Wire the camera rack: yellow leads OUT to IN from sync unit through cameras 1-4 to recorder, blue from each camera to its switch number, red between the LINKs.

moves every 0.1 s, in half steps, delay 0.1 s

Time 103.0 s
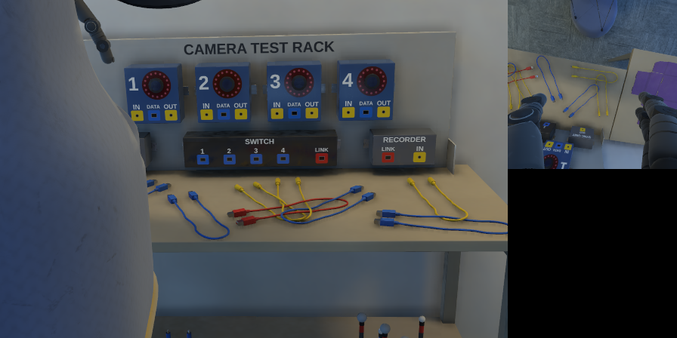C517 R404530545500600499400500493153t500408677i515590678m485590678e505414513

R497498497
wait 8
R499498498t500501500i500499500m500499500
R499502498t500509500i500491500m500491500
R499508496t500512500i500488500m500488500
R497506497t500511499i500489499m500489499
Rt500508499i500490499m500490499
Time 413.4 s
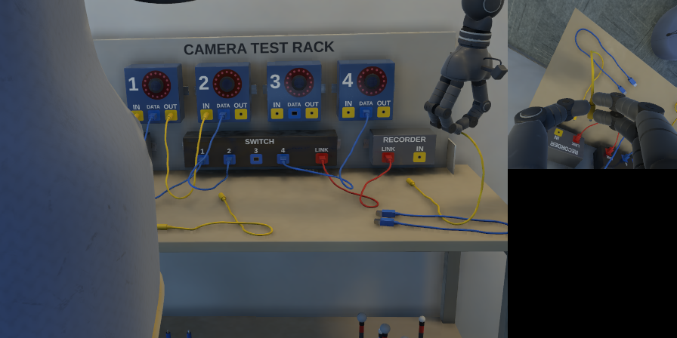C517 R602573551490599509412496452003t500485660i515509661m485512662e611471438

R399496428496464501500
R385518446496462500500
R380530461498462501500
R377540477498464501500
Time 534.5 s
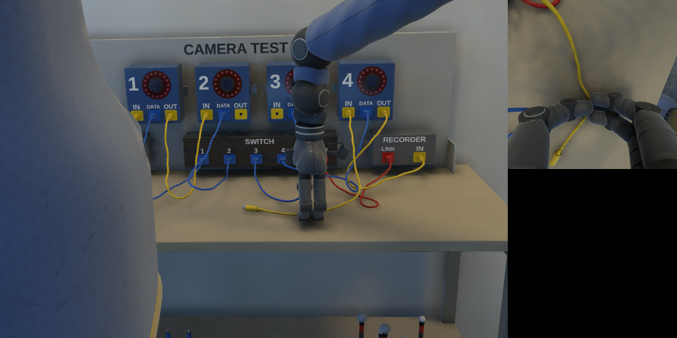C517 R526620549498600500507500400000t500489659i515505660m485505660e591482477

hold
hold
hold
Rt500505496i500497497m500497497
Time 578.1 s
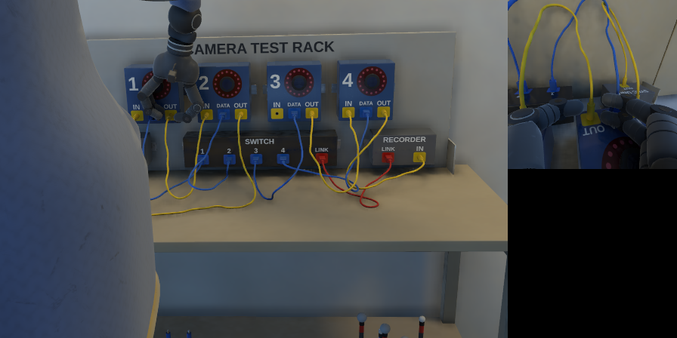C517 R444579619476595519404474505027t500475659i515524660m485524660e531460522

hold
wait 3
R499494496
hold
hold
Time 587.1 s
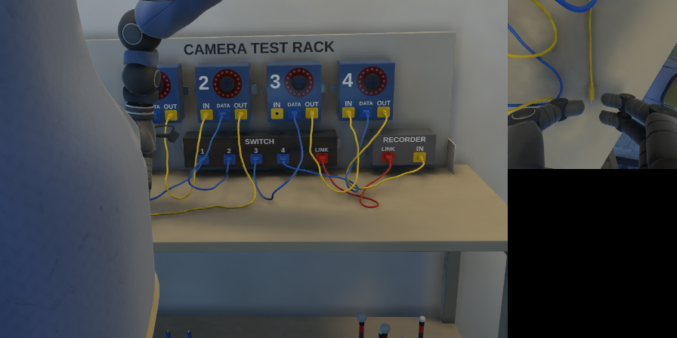C517 R433609556489599494521496402023t500477659i515522660m485522660e526463524

R502508499
R503506501500498500500
R503506501
R502508499
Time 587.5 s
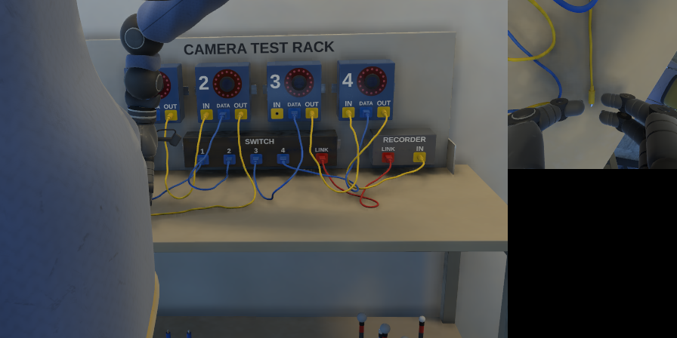C517 R434612556488599493521496402023t500477659i515522660m485522660e527464524

R502508499
R502506499502498499500
R502506499
R500508500
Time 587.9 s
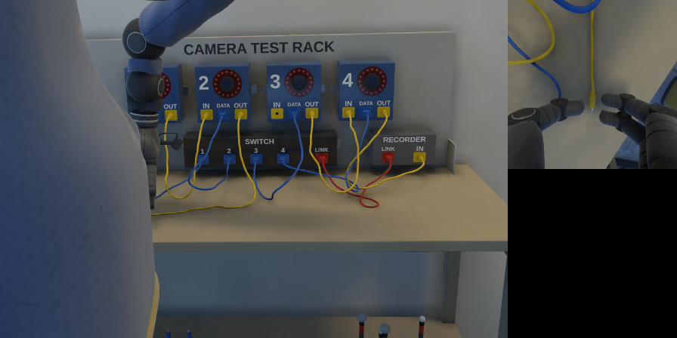C517 R435614556489599494522496403023t500477659i515522660m485522660e527465524

R500508500
R502506499
R502506499500498500500
R502508499
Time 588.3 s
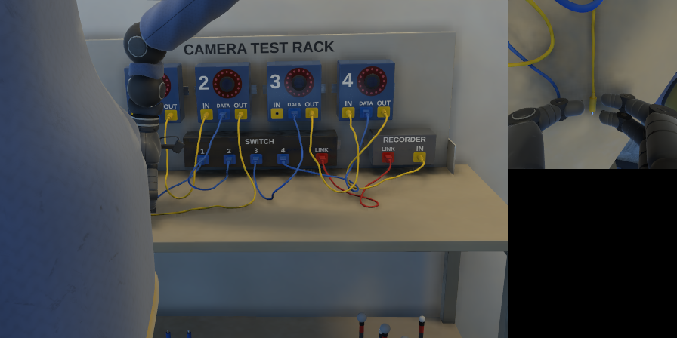C517 R435616557489599494523496403023t500477659i515522660m485522660e527467524

R499508498
R499508498
R497508497
R497508497
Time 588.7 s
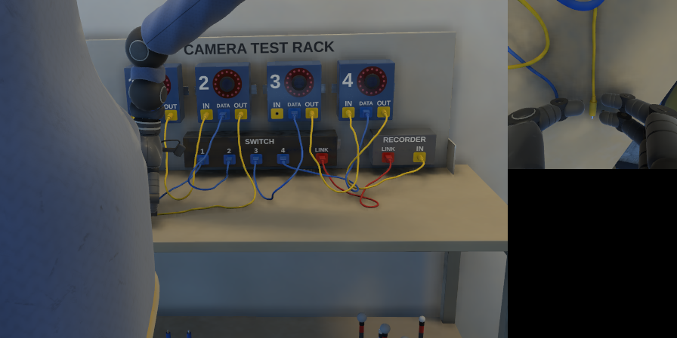C517 R436618557489599493523496403023t500477659i515522660m485522660e526468525

R499506498
R500506500
R499506498e504518500
R497506499e506530500
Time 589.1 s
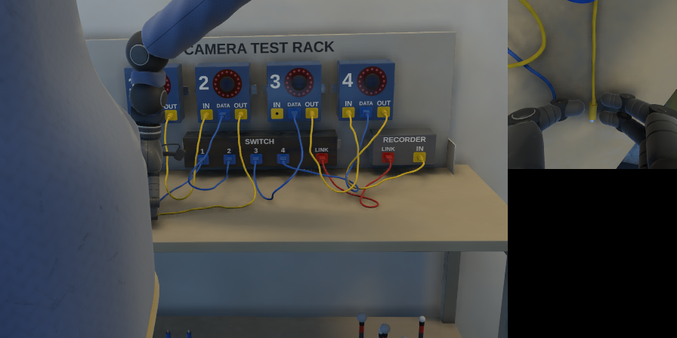C517 R436620557489599493523496403023t500477659i515522660m485522660e526470525

R499508498e510534498
R499496496e498496501
hold
R497496499
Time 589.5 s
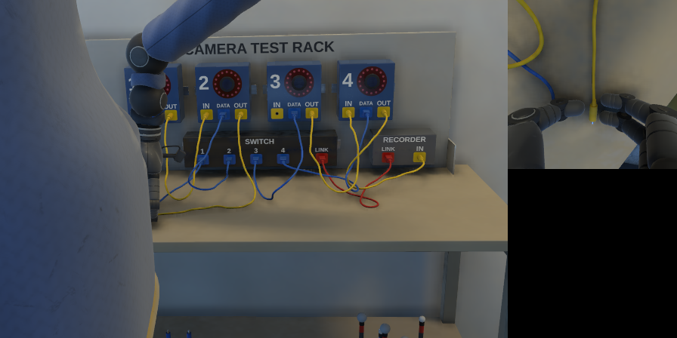C517 R436621557489599494523496403023t500477658i515522659m485522660e527472525

hold
hold
hold
R499496498t500506500i500495500m500496500
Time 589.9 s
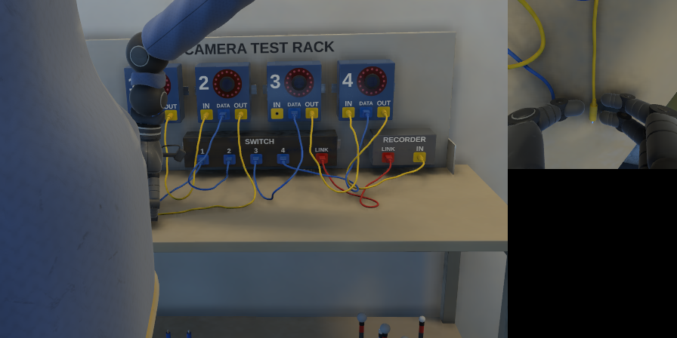C517 R436621557489599494523496403023t500477658i515522660m485522660e527471525

R502494499
R502494499i500495500m500495500
Rt500503500i500495500m500495500
Rt500502500i500495500m500495500
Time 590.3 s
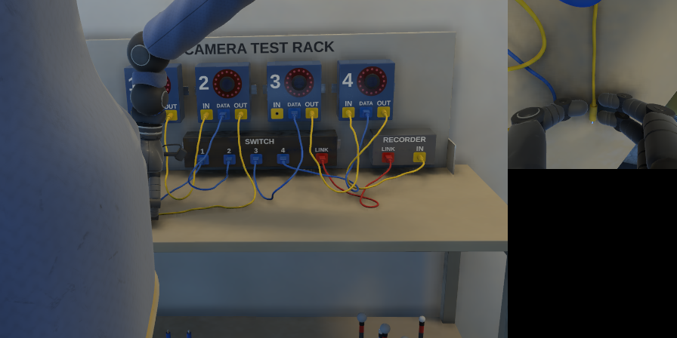C517 R436620557489599494523496403014t500482658i515518660m485518660e527471525

Rt500503500i500495500m500495500
Rt500503500i500495500m500495500
Rt500504500i500495500m500495500
Rt500499500i500495500m500501500
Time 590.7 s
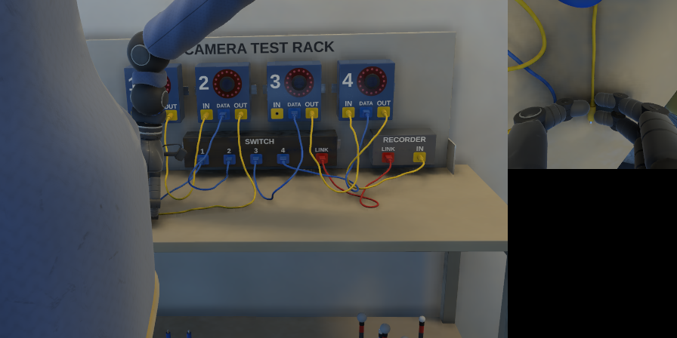C517 R436620557489599494523496403006t500485659i515512660m485513660e527471525

Ri500495500
Rt500503498i500498499m500496498
Rt500507497i500497498m500494498
Rt500507497
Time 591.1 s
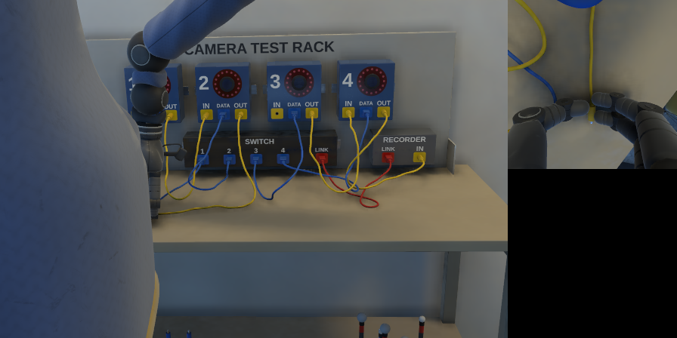C517 R436620557489599494523496403004t500484659i515508660m485513660e527471525

Ri500496497m500494497
Rt500507496m500493497
Rt500508496i500495497m500492496
hold
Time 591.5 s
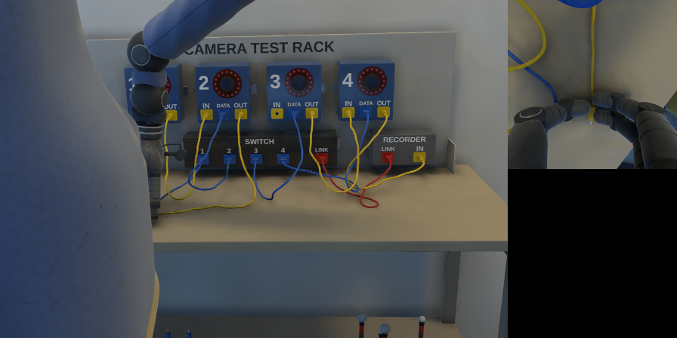C517 R436620557489599494523496403003t500485659i515509660m485513661e527471525

R499498496
Rt500509495i500494496m500491496
hold
Rt500510494i500493496m500490495
hold
R498484494
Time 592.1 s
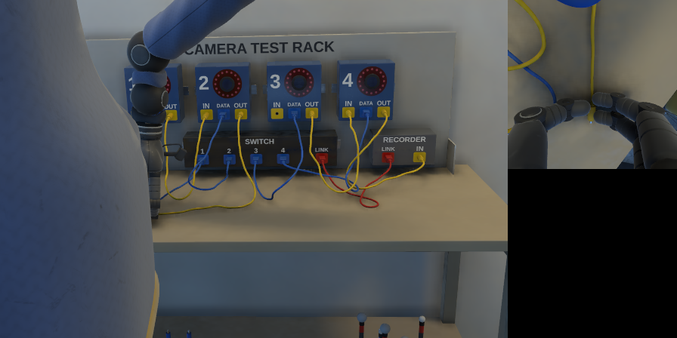C517 R436620557489599494523496403003t500485659i515509660m485513661e527471525

R496460491t500512493i500492495m500489494
R502430484502510499500
R513402478504528500500e547446473
R537396479507544502500t500513492i500490494m500488493
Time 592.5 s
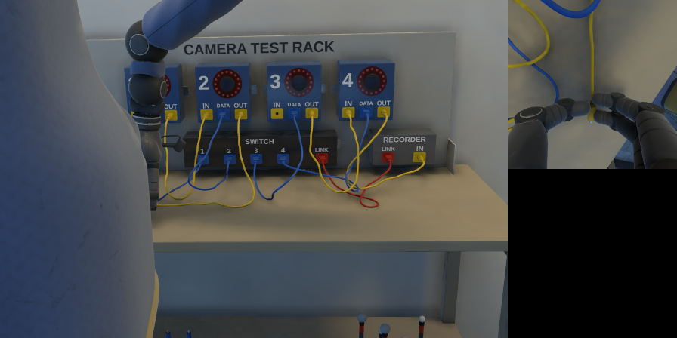C517 R436613555489599494521497402003t500486659i515509660m485513661e530466523

R570408486509556501500m500487493
R595426491508564499500t500514492
R603432494509570496500t500514491i500489493e596472437
R603438499509572496500t500515491m500486493e576474442
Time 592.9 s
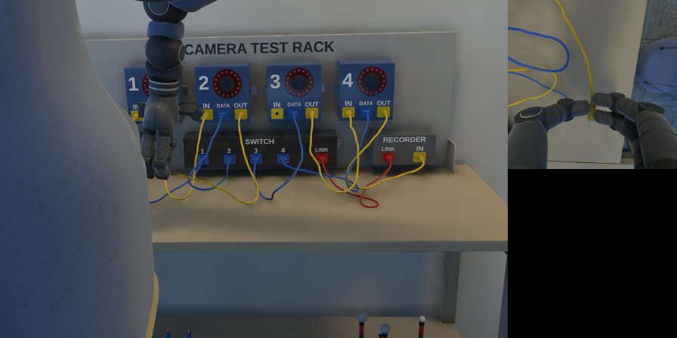C517 R450593553488599506482504402003t500486659i515509660m485513661e550457512

R603440505510576494500t500515490i500488493m500485492e565474447
R605446515510576492500t500516490e547474456
R606452525508578488500
R605458538506576489500t500517489i500487492m500484491
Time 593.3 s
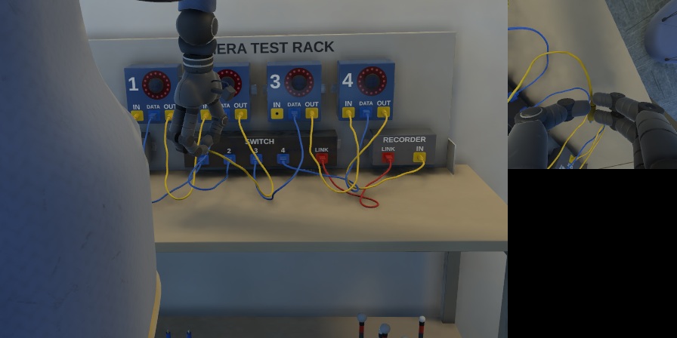C517 R473581554498598517434512426003t500486659i515509661m485513661e564450500

R601464551506574487500
R599472562504570488500e486490508
R591478574502566489500t500518488i500486491m500483490e473490519
R577486588502556489500e459500533
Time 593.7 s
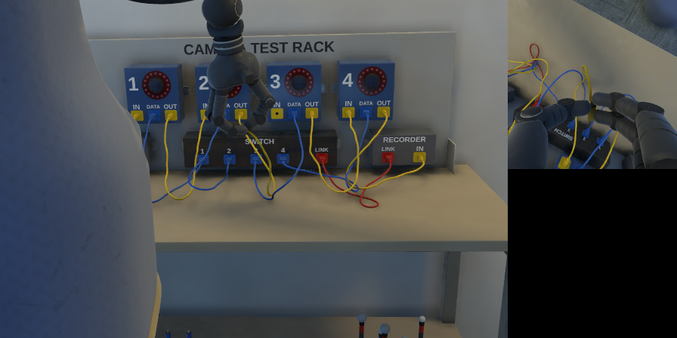C517 R496574565515597518406519472003t500486659i515509661m485513661e567447497

R560496603500544489500e445512547
R540508613501528491500t500519487i500485490m500481489e437518553
R524520617502514495500e433524554
R514524606
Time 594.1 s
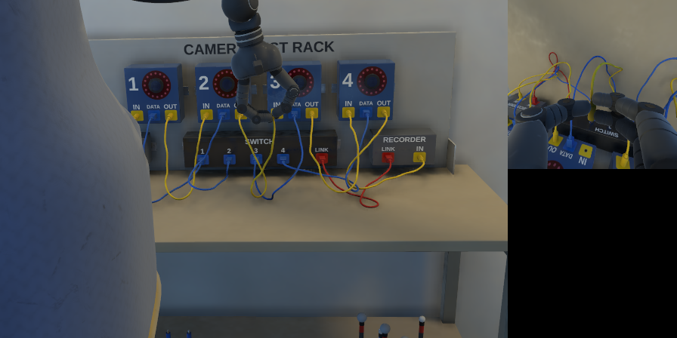C517 R509573586525596511403525503003t500486659i515509661m485513661e557448504

R508522585
R502516561
R499508541502498499500
R498500527
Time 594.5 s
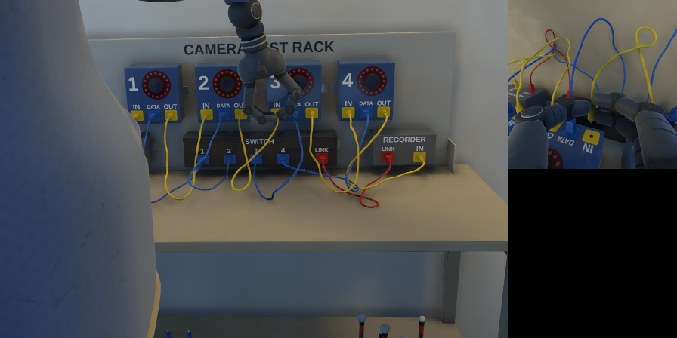C517 R512578605526596510403526506003t500486659i515508661m485513661e547453513

Rt500517489i500487492m500484491
Rt500514491i500489493m500486492
hold
hold
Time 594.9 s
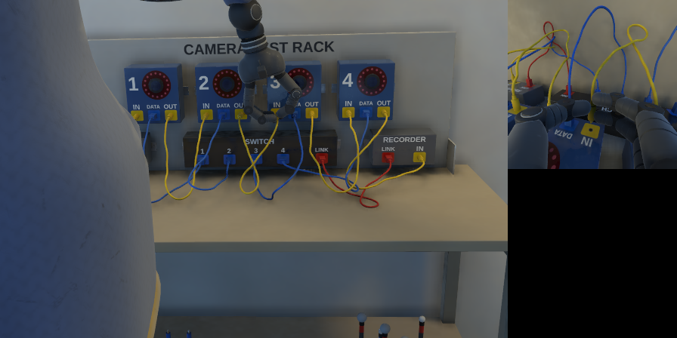C517 R512579608526596511403526505003t500486659i515509661m485513661e544454514

hold
R498496505
R498496511500498500500
R497498514
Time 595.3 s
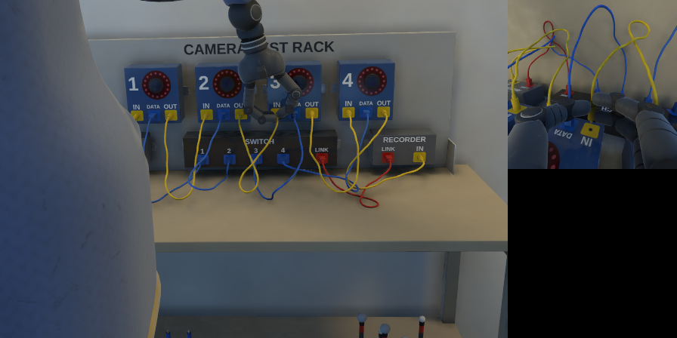C517 R512579609526596511403526505003t500486659i515509661m485513661e544454514

R497498514501498497500
R498496511
R498494507
R500494504
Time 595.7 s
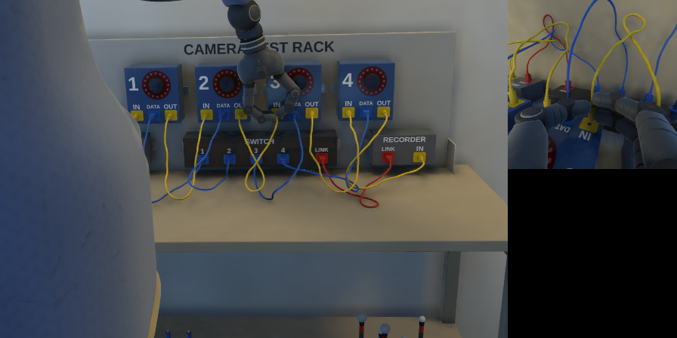C517 R512579612527596512404526503003t500486659i515509661m485513661e542455516

R500496504
R498496505
R498496507t500516489i500487492m500484491
Rt500518488i500486491m500483490
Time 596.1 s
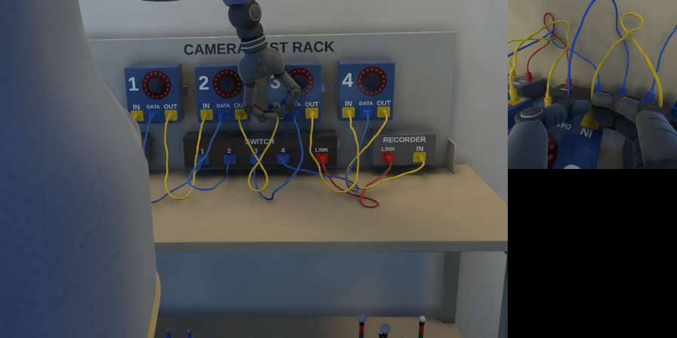C517 R512579613527596512404527504003t500486659i515509661m485513661e541455516

Rt500520487i500484490m500481490
hold
hold
R496498506t500520486m500481489
R497498510e484504508
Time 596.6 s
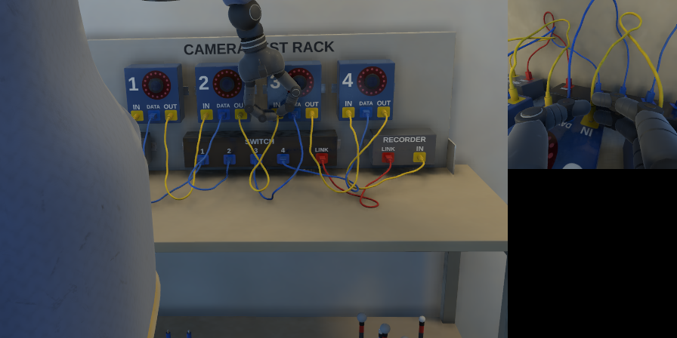C517 R512579614527596512404527504002t500486660i515508661m485513662e541455516

R498496511
R497496510
R496496512
R497496514
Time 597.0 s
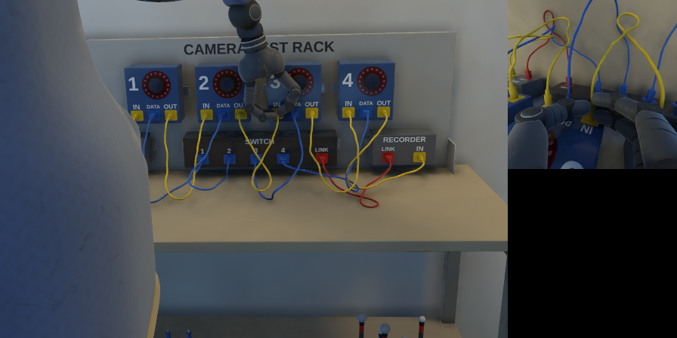C517 R512579615527596511404527504002t500486659i515508661m485513662e539455517

R498496516
hold
hold
R497498503
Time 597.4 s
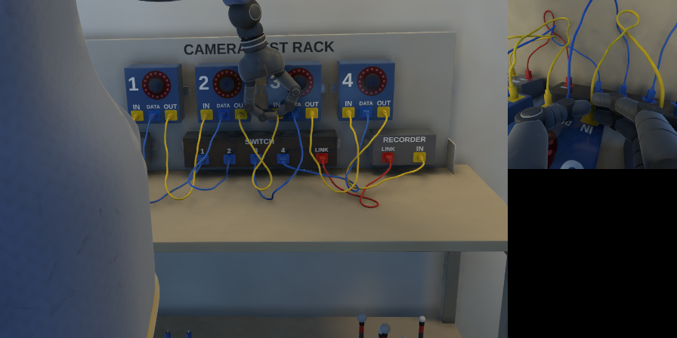C517 R512579615527596511404527504002t500486659i515508661m485513662e538455518

R497498493
hold
hold
R495496493
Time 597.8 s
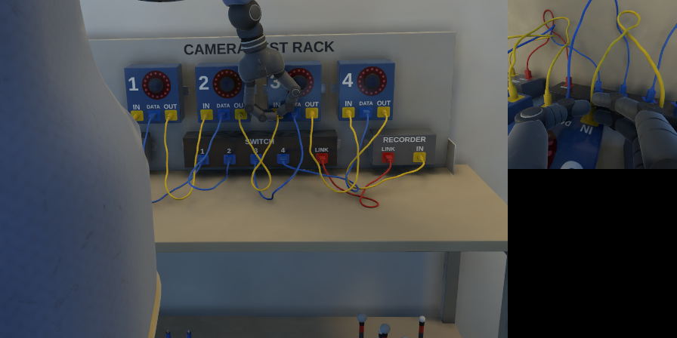C517 R512579615527596512404527504002t500486660i515508661m485513662e540455517

hold
R499494496500500500500
hold
hold
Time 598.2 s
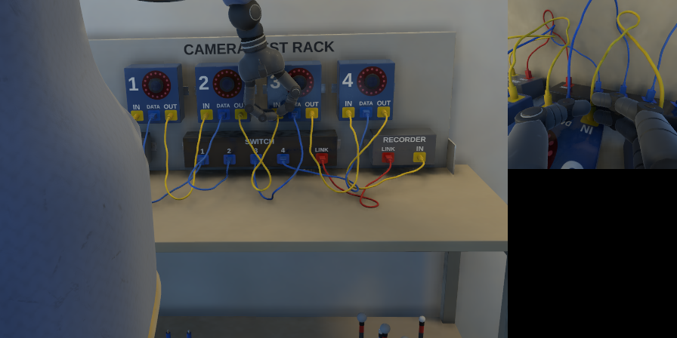C517 R512579615527596512404526504002t500486660i515508661m485513662e540455517

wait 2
Rt500517488i500488491m500484490
Rt500506494i500499496m500495495
Rt500493499i500512499m500507498
Rt500489501i500515500m500510499
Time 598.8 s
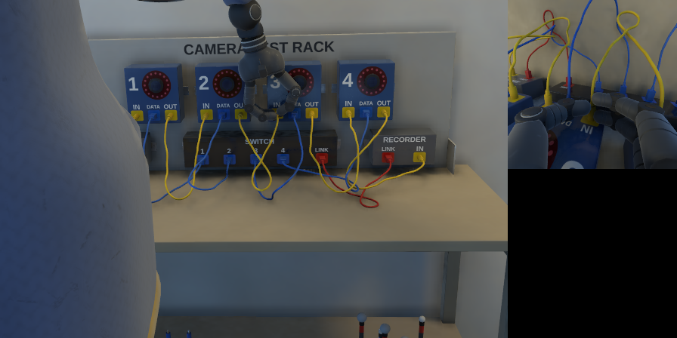C517 R512579615527596512404527504003t500486659i515509660m485514661e540455517

Rt500487502i500515500m500511499
Rt500493500i500507500m500506500
Rt500498499i500502500
hold
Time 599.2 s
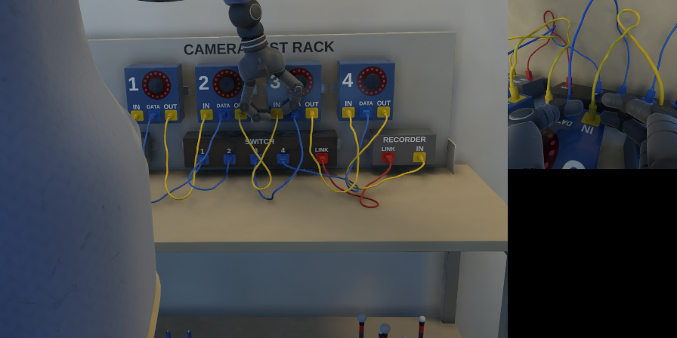C517 R512579615527596512404526504027t500474659i515524660m485523660e540454516

Rt500501500
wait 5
R497496499
R496496500498500501500
hold
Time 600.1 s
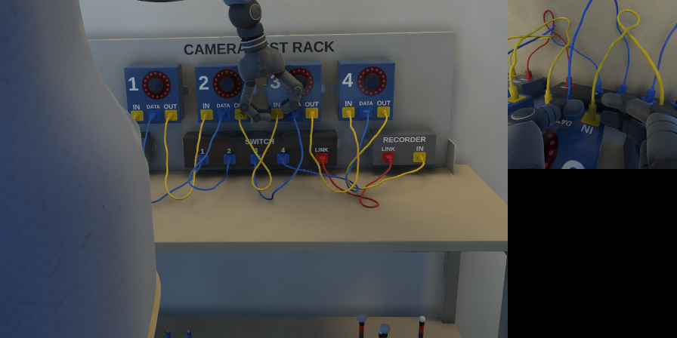C517 R512579615527596512404526504026t500475659i515523660m485523660e540455517

hold
R498492494t500499500i500501500m500501500
R492474484t500490500i500509500m500509500
R486458469t500486504i500515506m500515506
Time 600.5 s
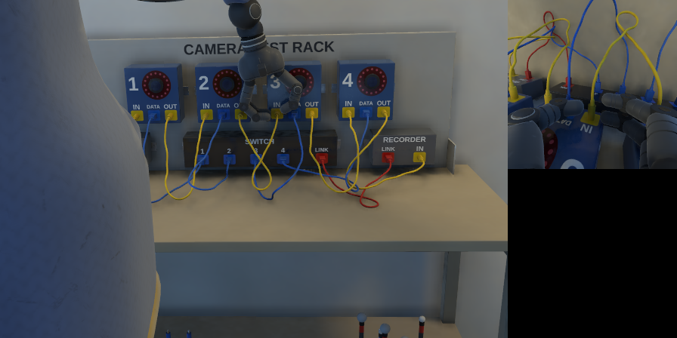C517 R512578614526596511404526504027t500475659i515524660m485524660e540455517

R485458433t500488505
R489468399e559476460
R493472383498500505500e571478451
R496472379495500510500t500499501e579486443
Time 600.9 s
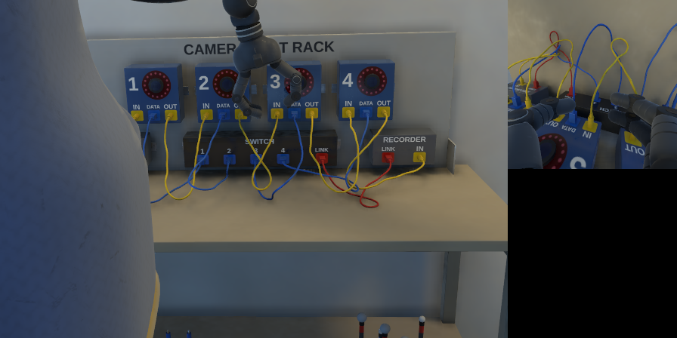C517 R509570599526596512404526504055t500461664i515538666m485538665e548449510

R496472381491502516500e585496437
R497468383489504521500e587502432
R499464382486504525500e589506425
R500464384486502525500e586506419
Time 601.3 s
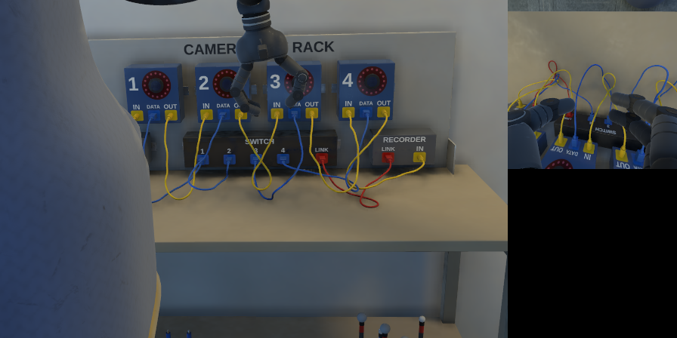C517 R509564574514599508401514504055t500460664i515538666m485538666e567445496

R499466389489502521500e570488421
R497466398491502516500e558484428
R496472418493502509500e542494447
R495482444e528504468
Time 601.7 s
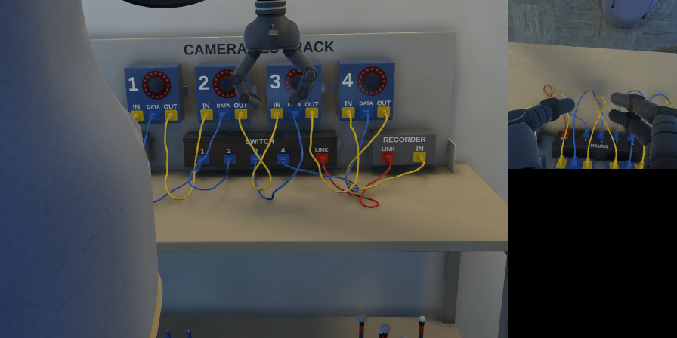C517 R509557551501600502400501505055t500460664i515538666m485538666e582443479

R497492471496500501500e512504487
R498496490
hold
hold
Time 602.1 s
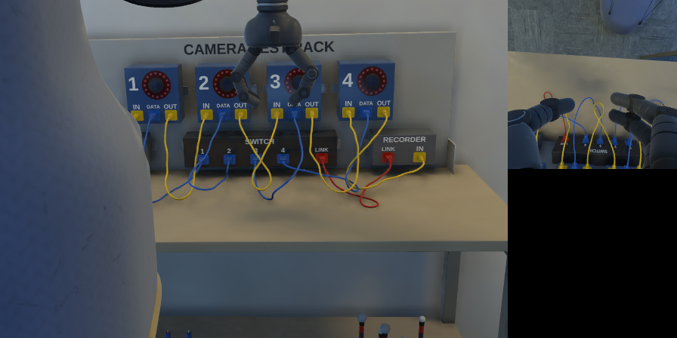C517 R509556546500600500400500505055t500460664i515538666m485538666e586443475

hold
hold
hold
hold
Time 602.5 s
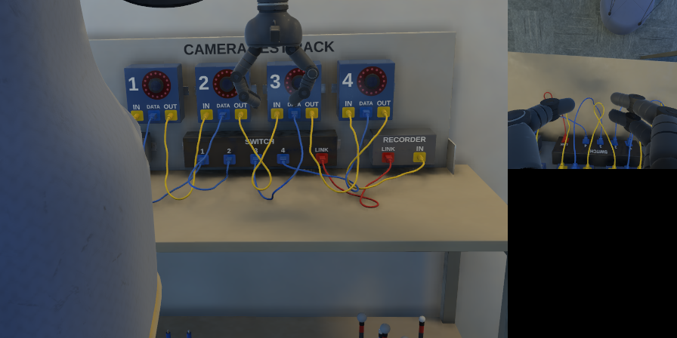C517 R509556546500600500400500505055t500460664i515538666m485538666e586443475

hold
hold
hold
hold
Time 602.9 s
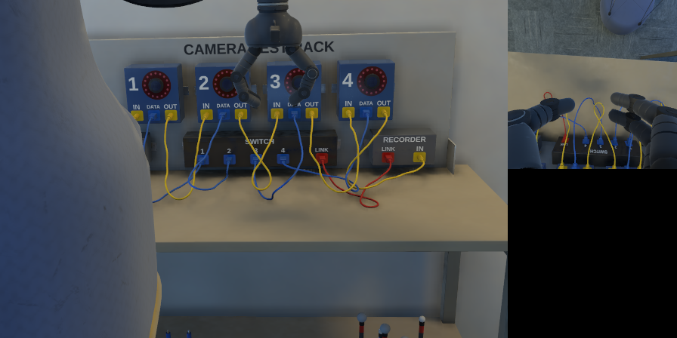C517 R509556546500600500400500505055t500460664i515538666m485538666e586443475

done
